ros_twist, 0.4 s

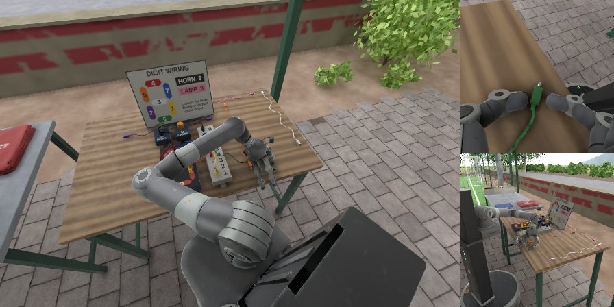R 229 -362 822, -62 -36 -70, -58 80 11, 25, tips 0 -25 158, 30 125 157, 0 23 160, -30 125 157. Base. Head -41 53. Camera -3 108 1560, 46 -39 -80, -65 -76 0

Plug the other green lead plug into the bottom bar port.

twist: {linear: {x: -0.008, y: -0.004, z: -0.030}, angular: {x: 0.00, y: 0.00, z: -0.04}}
gripper: {position: 0.025}
thumb: {thumb_x: 0.000, thumb_y: 0.000, thumb_z: 0.000}
index: {index_x: 0.000, index_y: 0.000, index_z: 0.000}
middle: {middle_x: 0.000, middle_y: 0.000, middle_z: 0.000}
ring: {ring_x: 0.000, ring_y: 0.000, ring_z: 0.000}
cmd_vel: {linear: {x: 0.000, y: 0.000}, angular: {z: 0.000}}
head: {pan: 0.00, tilt: 0.00}
